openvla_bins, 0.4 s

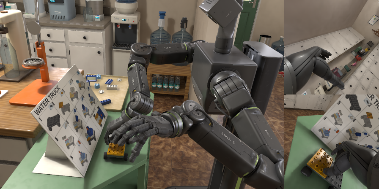R -106 191 976, -4 88 47, -100 -4 -1, 30, tips 12 10 105, 12 70 106, 5 37 62, -8 34 55, -18 33 50. L -38 116 530, -66 69 -29, 34 62 71, 81, tips 13 10 103, 18 -89 104, 3 -90 105, -11 -90 102, -24 -88 86. Base. Camera 690, 4 -88 -47

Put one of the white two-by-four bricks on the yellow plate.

130 118 124 128 128 128 88 129 138 128 129 118 128 128 128 128 128 128 128 128 128 128 129 127 128 128 128 128 255 128 128 128 128 128 128 128 128 128 128 128 128 128 128 128 128 128 128
